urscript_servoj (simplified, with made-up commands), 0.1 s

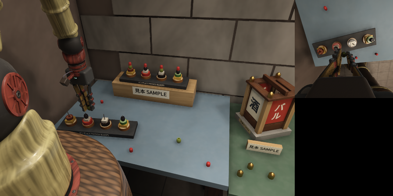R joints -27 26 42 90 -2 21 29, 496 237 146, 1 -1 -100, 1 -100 1, 17. Torso joints 416. Base. Camera -76 -282 685, 75 32 -58, 36 -93 -5
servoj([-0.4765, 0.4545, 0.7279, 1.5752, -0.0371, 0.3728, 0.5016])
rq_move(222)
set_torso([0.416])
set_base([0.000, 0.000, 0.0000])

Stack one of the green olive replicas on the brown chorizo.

servoj([-0.5635, 0.4945, 0.7048, 1.5225, 0.0010, 0.4036, 0.5533])
rq_move(229)
set_base([0.000, 0.000, 0.0001])
